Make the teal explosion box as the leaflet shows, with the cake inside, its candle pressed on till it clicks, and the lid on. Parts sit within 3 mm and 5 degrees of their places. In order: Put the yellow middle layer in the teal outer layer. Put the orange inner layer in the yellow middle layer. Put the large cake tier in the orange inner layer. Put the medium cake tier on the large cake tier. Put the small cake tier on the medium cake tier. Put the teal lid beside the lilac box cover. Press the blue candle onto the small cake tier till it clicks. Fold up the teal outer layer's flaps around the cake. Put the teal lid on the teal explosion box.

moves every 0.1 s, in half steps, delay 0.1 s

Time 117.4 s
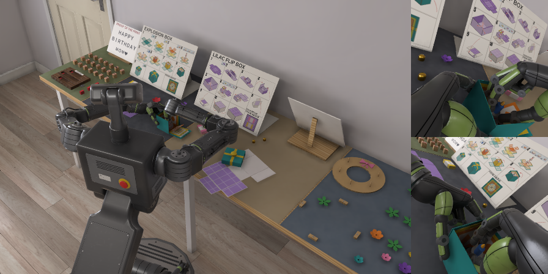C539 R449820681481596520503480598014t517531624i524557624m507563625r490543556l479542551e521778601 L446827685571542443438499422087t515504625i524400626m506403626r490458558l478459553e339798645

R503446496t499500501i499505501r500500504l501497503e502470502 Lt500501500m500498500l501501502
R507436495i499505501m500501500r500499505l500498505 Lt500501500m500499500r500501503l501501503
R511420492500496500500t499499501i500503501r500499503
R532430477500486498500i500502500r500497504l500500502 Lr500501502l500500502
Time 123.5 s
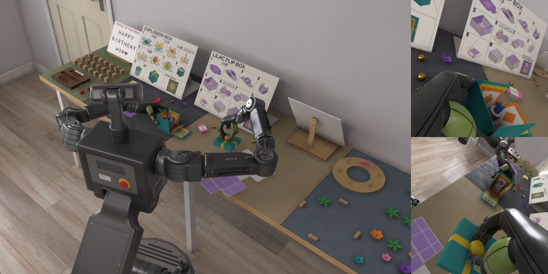C539 R519806627490599489422499562021t516530624i524565624m506566625r490541557l479541552e553771546 L446827685571542444438499422085t515503625i524402626m506403626r490459565l479460558e339798645

R451482537485560518500
R452490535487558520500t500518494r500501499l500501499
R452496535488558522500
R450498532490560523500
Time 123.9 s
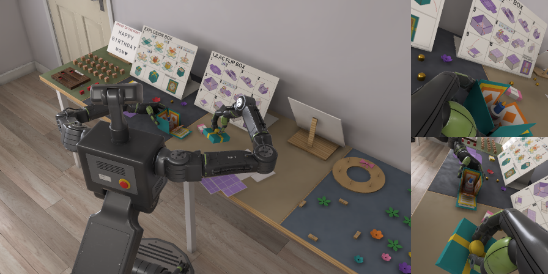C539 R507803636467594487461499592021t515530624i524565624m506566625r490542556l478542551e553771548 L446827685571543443438499422085t515503625i524402626m506403626r490459565l479460558e339798645

R450500530492560523500
R450500530496560524500
R450502530498560524500e499494506
R450506530500558524500e496496510
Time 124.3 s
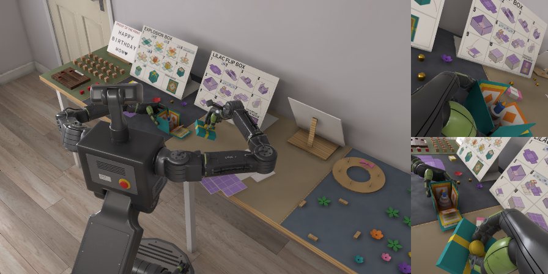C539 R495804644449586503506500600020t515530624i524565624m506566625r490542556l478542551e553770548 L446827685571543444438500422085t515503625i524402626m506403626r490459565l479460558e339798645

R451516528504558523500e497512518 Le502502500
R451528526504556523500e493540527
R449534526507556521500e487566540
R453542527509556520500
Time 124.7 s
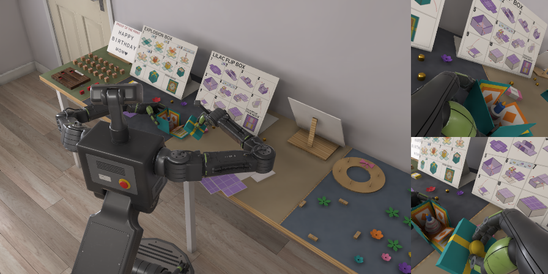C539 R485809650443578525541501591020t515530624i524565624m506566625r490542556l478542551e551778554 L446827685571543444438499422085t515503625i524402626m506403626r490459565l479460558e339798645

R462534524511548518500
R471524517508536513500
R484512510505520507500
hold
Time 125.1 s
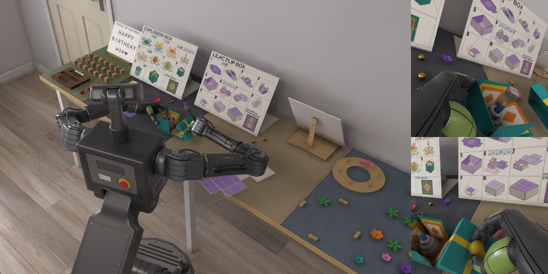C539 R479815655445570545564501576020t515530624i524565624m506566625r490542556l478542551e547789562 L446827685571542443438500422085t515503625i524402626m506403626r490459565l479460558e339798645

R500498498
R500498498500500500500
hold
R495504503500504502500
R491510507500510502500
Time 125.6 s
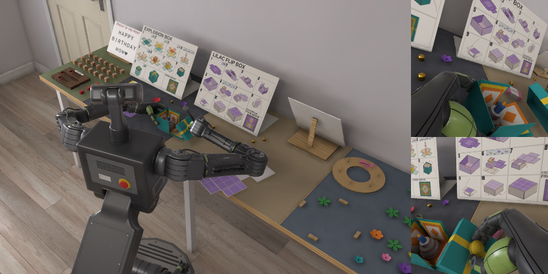C539 R478816655445570546565502576020t515530624i524565624m506566625r490542556l478542551e546790563 L446827685571543444438500422085t515503625i524402626m506403626r490459565l479460558e339798645

R488512510500512502500
R488512512500512502500
R488512510500512502500
R489510508500512502500
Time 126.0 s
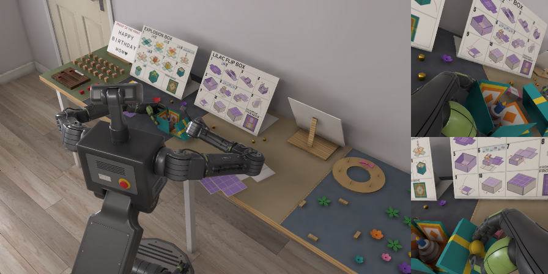C539 R476819658448569551572503569020t515530624i524565624m506566625r490542556l478542551e543794569 L446827685571542444438499422085t515503625i524402626m506403626r490459565l479460558e339798645

R488506510
R486504512
R490502511e493496517
R499498508e498492510
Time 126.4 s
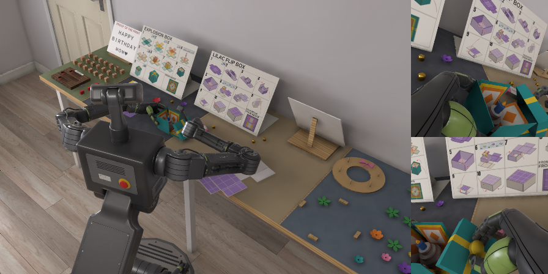C539 R473820661450569552574504567020t515530624i524565624m506566625r490542556l478542551e540795573 L446827685571542443438500422085t515503625i524402626m506403626r490459565l479460558e339798645

R497496508500490500500
R492496509500480500500
R493494507500480500500
R491490505500486500500
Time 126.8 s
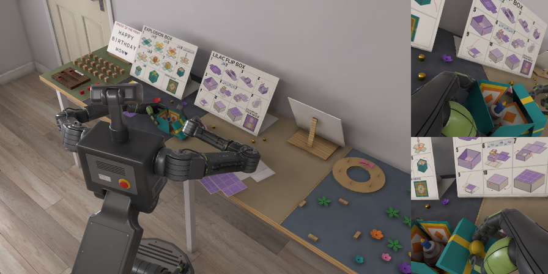C539 R472820663444569546566504575020t515530624i524565624m506566625r490542556l478542551e541794572 L446827685571542444438500422085t515503625i524402626m506403626r490459565l479460558e339798645

R491480505
R489468504498498498500
R484462510490500488500
R479464519483500479500
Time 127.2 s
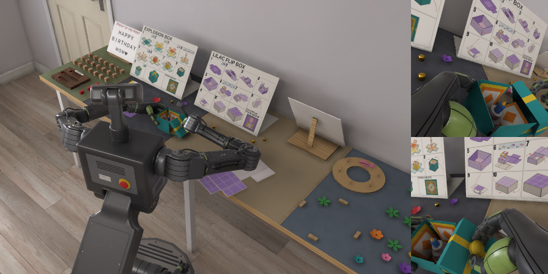C539 R469814664446573542564504577020t515530624i524565624m506566625r490542556l478542551e540790577 L446827685571543444438500422085t515503625i524402626m506403626r490459565l479460558e339798645

R472466524480500474500
R470470523478500474500e451446575
R467474525480500474500e448442570
R467478527482500475500e441452565 Le500496502
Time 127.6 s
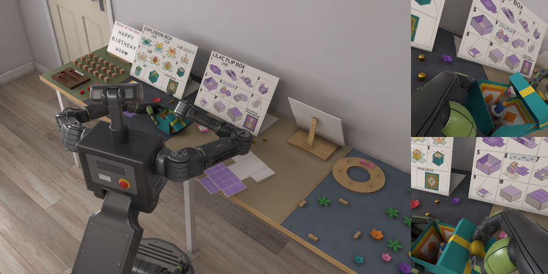C539 R463809670461587529565503576020t515530624i524565624m506566625r490542556l478542551e530778593 L446827685571542443438500422085t515503625i524402626m506403626r490459565l479460558e339798645

R466482525482500477500
R467484525485500481500
R479492515492500489500
Rt502517495i499492498m500489496r499501500
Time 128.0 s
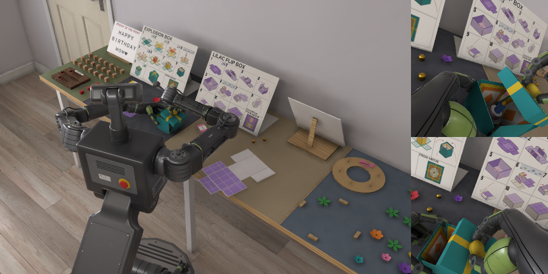C539 R457807675474595519565503576020t515530624i524565624m506566625r490542556l478542551e518772604 L446827685571542443438500422085t515503625i524402626m506403626r490459565l479460558e339798645

R503496496500500500500
hold
hold
R494500501498500498500
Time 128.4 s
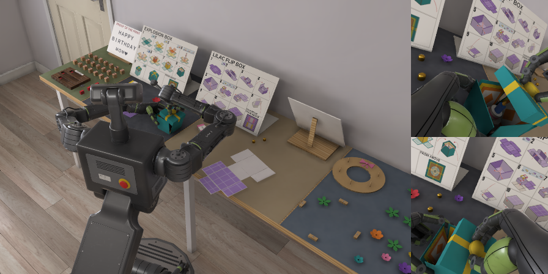C539 R457807674474595519565503576020t515530624i524565625m506565625r489543556l478542551e518772604 L446827685571542443438500422085t515503625i524402626m506403626r490459565l479460558e339798645

R489500502495500495500
R487496506
R487494508498500498500
R489496508
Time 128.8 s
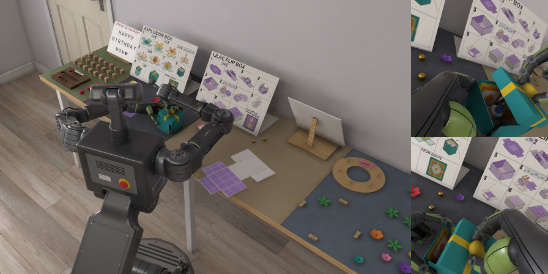C539 R455806676477596516565503576021t515530624i524565625m506565625r489543556l478542551e514770606 L446827685571542443438500422085t515503625i524402626m506403626r490459565l479460558e339798645

R487498508498500498500
R489498508
R491498507498500498500
R495498503
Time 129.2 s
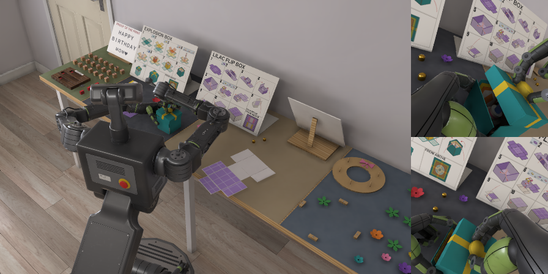C539 R452807678478596515565503576021t515530624i524565625m506565625r489543556l478542551e510770608 L446827685571542443438500422085t515503625i524402626m506403626r490459565l479460558e339798645

R498496500500500498500
hold
R503498496
R502498498
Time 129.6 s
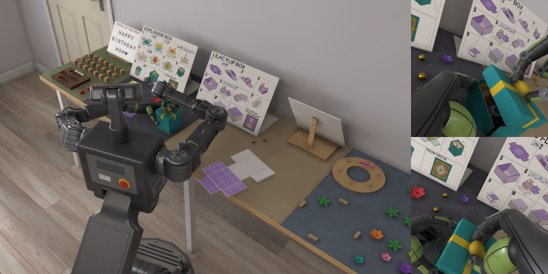C539 R452807678479597514565503576021t515530624i524565625m506565625r489543556l478542551e510770609 L446827685571542443438500422085t515503625i524402626m506403626r490459565l479460558e339798645

R498496500502500502500
R494496501504500503500
R494496501
hold
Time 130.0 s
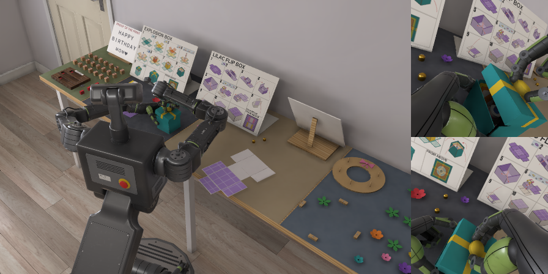C539 R451806679478596516565502576021t515530624i524565625m506565625r489543556l478542551e509770609 L446827685571542443438500422085t515503625i524402626m506403626r490459565l479460558e339798645

hold
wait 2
R503498496
R505498497
hold
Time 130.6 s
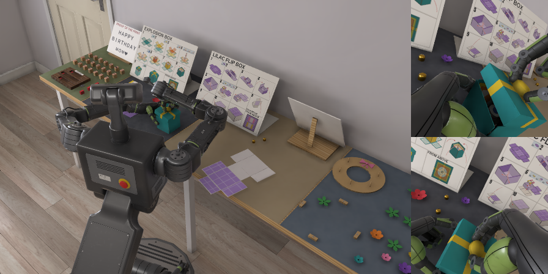C539 R451806679478596516565502576021t515530624i524565625m506565625r489543556l478542551e509770609 L446827685571542443438500422085t515503625i524402626m506403626r490459565l479460558e339798645

hold
hold
R498498500499502496500
R496500501495502491500
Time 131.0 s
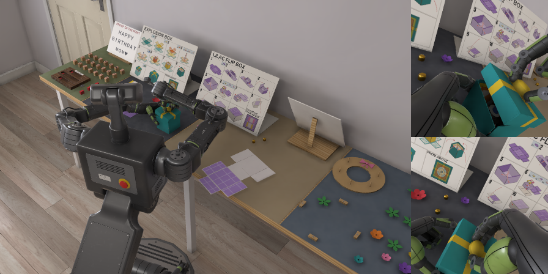C539 R451806679480597515566502575021t515530624i524565625m506565625r489543556l478542551e509770609 L446827685571542443438500422085t515503625i524402626m506403626r490459565l479460558e339798645

R493502503492500489500
R493504505488500486500
R493504505488500484500e465482513
R493504503488500486500
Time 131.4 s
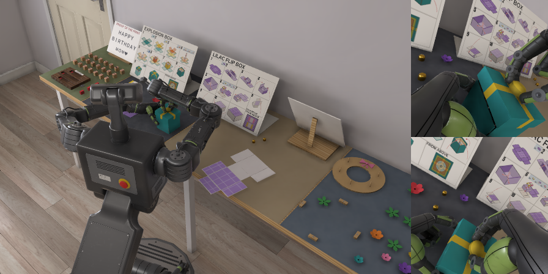C539 R450808680491599506566501575021t515530624i524565625m506565625r489543556l478542551e502767612 L446826685571542443438500422085t515503625i524402626m506403626r490459565l479460558e339797645

R496502501490500486500
R498504500490500486500e466480509
hold
R500496498498500498500
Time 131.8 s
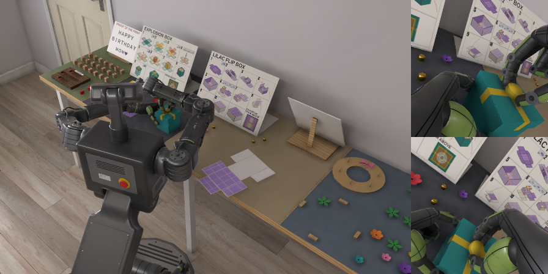C539 R449809680499600500566501575021t515530624i524565625m506565625r489543556l478542551e496763614 L446827685571542443438499422085t515503625i524402626m506403626r490459565l479460558e339798645

hold
hold
hold
R501498496
Lt500501500i500499500m500499500
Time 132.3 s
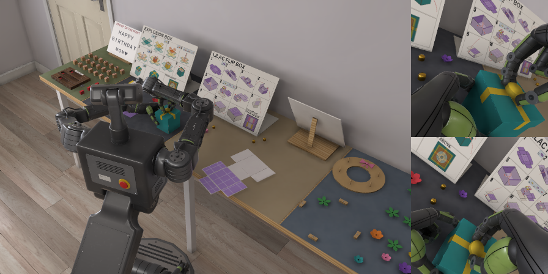C539 R449809680499600500566501575021t515530624i524565625m506565625r489543556l478542551e496763614 L446827685571542443438500422085t515503625i524402626m506403626r490459565l479460558e339798645

Lt500504500i500496500m500496500l500500501
Lt501508499i500493499m500492500r500500501
Lt501507499i500494499m500492500
Lt501505499i500496499
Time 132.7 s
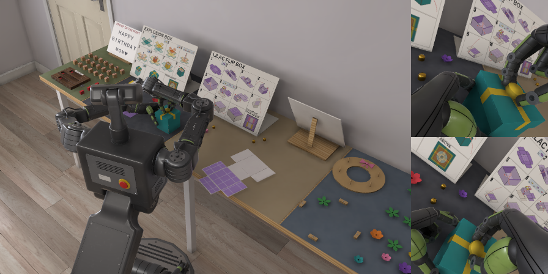C539 R449809680499600500566501575021t515530624i524565625m506565625r489543556l478542551e496763614 L446827685571542443438500422096t515511623i524395625m506395626r490459566l478461559e339798645

hold
Lt500501500i500499500
hold
L491496507
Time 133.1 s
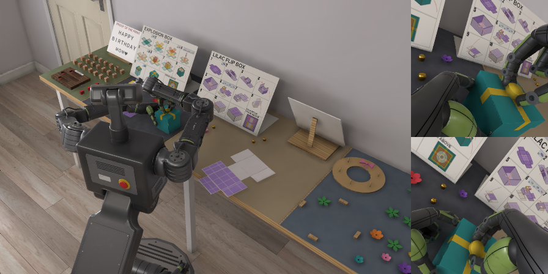C539 R449809680499600500566501575021t515530624i524565625m506565625r489543556l478542551e496763614 L446827685571542443438500422096t515512623i524394624m506394626r490459566l478461559e339798645

L472494520
L458486532
L449476538
R500500498 L449456540e491474503
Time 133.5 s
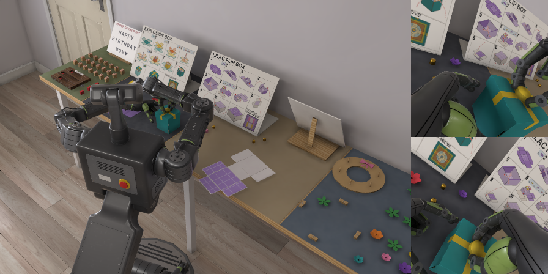C539 R449809680499600500566501575021t515530624i524565625m506565625r489543556l478542551e496763614 L437824692571542444438499422096t515512623i524394624m506394626r490459566l478461559e337797644

R503504496500500498500 L451436537e491464507
R503508496 L461430530502500500500e493466507
R503510496498500498500 L470442521e495474505
L482460511
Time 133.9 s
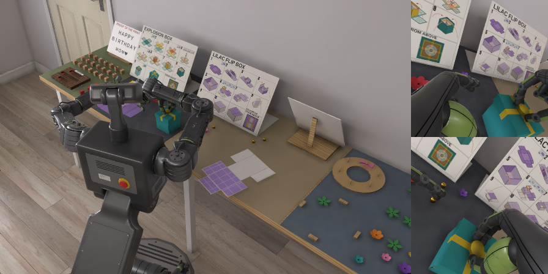C539 R450811680500600499566500575021t515530624i524565625m506565625r489543556l478542551e495764614 L428810700571543444438500422096t515512623i524394624m506394626r490459566l478461559e335790646

R503502496 L493482503
hold
R500498498
hold
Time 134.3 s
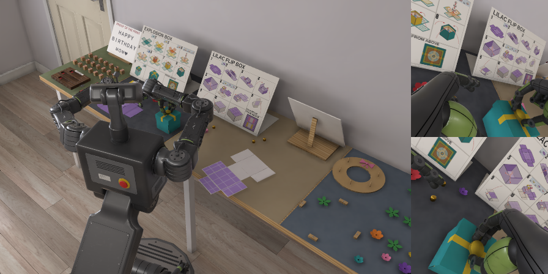C539 R450811680501600499566500575021t515530624i524565625m506565625r489543556l478542551e495764614 L428809700571543444438500422096t515512623i524394624m506394626r490459566l478461559e335789646

hold
hold
hold
L501496496
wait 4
R501500496t501516495m500492497
R499502496t500512497i499495499m500493498
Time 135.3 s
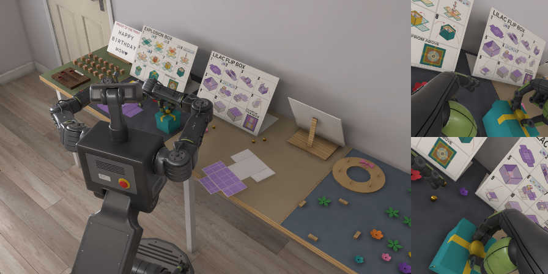C539 R449811680500600499566500575021t515529624i524565625m506565625r489543556l478542551e495764614 L427809700571543444438500422096t515512623i524394624m506394626r490459566l478461559e335789646

R499504496t500510498i499496499m500494498
R499506496t500508498m500495498
Rt500507498i499497499m500496498
Rt500506498 L501498496
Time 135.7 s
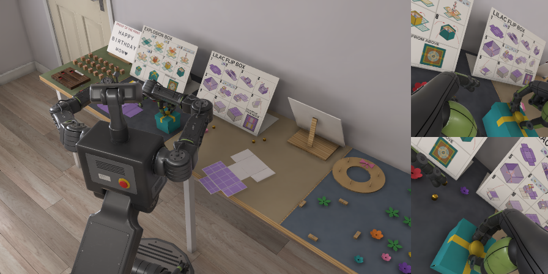C539 R449812680500600499566500575022t515529624i523565625m506566625r489543556l478542551e495765614 L427809700571543444438500422096t515512623i524394624m506394626r490459566l478461559e335789646

Ri499498499
Rt500505499m500496499
hold
Rt500503500i500499500m500497500
R502498498t500501500m500499500
R502496498t500498500i500501500m500501500
R500494498t500496500i500503500m500504499
R501492496t500493499i500507500m500507499r500500501l500500501
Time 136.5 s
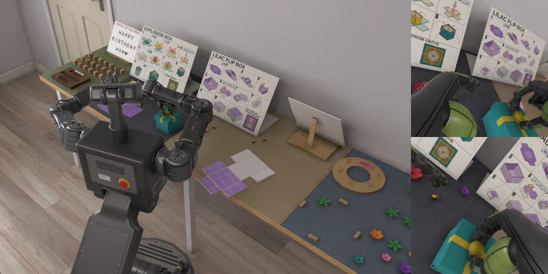C539 R449812680500600499566500575025t515527624i523566625m506567625r489543556l478542551e495764614 L427809700571543444438500422096t515512623i524394624m506394626r490459566l478461559e335789646

R501490496t500489500i500511501m500511500r500499502l500498504
R502490498r500498506l500499503
R502490498r500499504l500499504
R500490498
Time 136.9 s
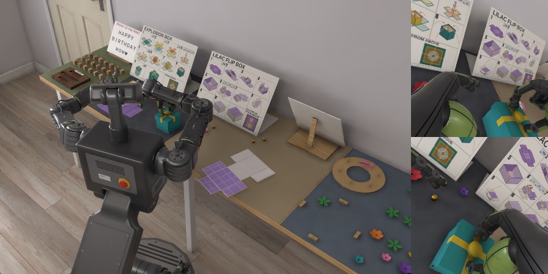C539 R449810680500600499566500575047t515516624i523577626m506578625r490541561l478541554e495764614 L427809700571543444438500422096t515512623i524394624m506394626r490459566l478461559e335789646

Rr500500502l501498504
hold
Rr500500502l501499503
Rr500500502
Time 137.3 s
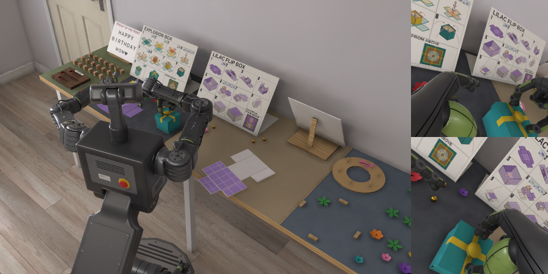C539 R449810680500600499566500575048t515515624i523578626m506578625r490541564l478539559e495763614 L427809700571543444438500422096t515512623i524394624m506394626r490459566l478461559e335789646

Rr500500502
hold
R503486496t500488500i500512499m500512500r500500501
R503464496t500477500i500524500m500524500r500499501
R505442493t500475499i500525499m500526500e499460496
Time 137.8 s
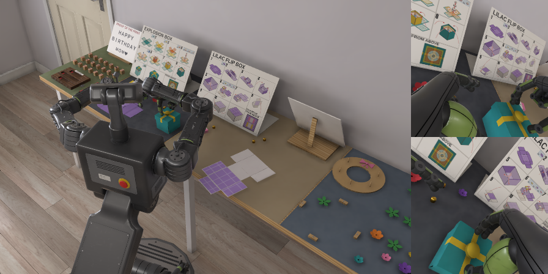C539 R449807680501600499566500575070t515505625i523590626m507589626r490541565l478539559e495762614 L427809700571543444438500422096t515512623i524394624m506394626r490459566l478461559e335789646

R510426487t500483498e506442489
R519416481i500506498e512442486
R526414476e519452483
R526422478e519462483
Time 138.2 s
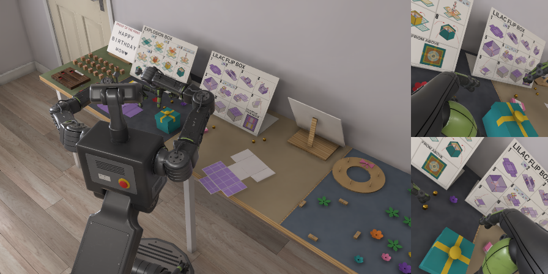C539 R454788676501600500566500575096t515488623i523603625m507606625r490540566l478539559e498750611 L427809700571543444438500422096t515512623i524394624m506394626r490459566l478461559e335789646

R521440481e512466486
R514462488e506472489
R505484493
hold
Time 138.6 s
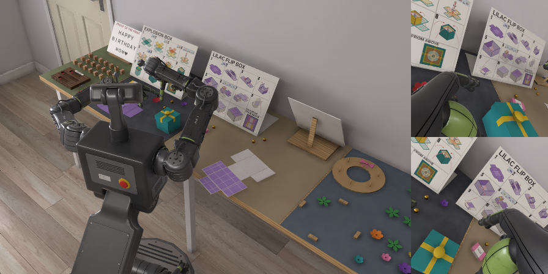C539 R456781674501600499566500576096t515488623i523603625m507606625r490540566l478539559e500744608 L427809700571543444438500422096t515512623i524394624m506394626r490459566l478461559e335789646

hold
hold
hold
hold
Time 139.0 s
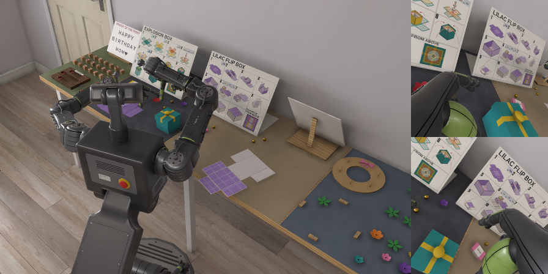C539 R456781674501600499566500575096t515488623i523603625m507606625r490540566l478539559e500744608 L427809700571543444438500422096t515512623i524394624m506394626r490459566l478461559e335789646

hold
hold
hold
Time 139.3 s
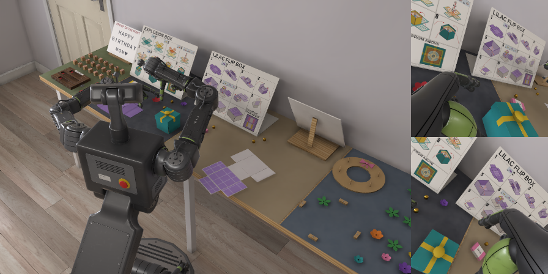C539 R456781674501600499566500575096t515488623i523603625m507606625r490540566l478539559e500744608 L427809700571543444438500422096t515512623i524394624m506394626r490459566l478461559e335789646

hold
hold
hold
hold
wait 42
done
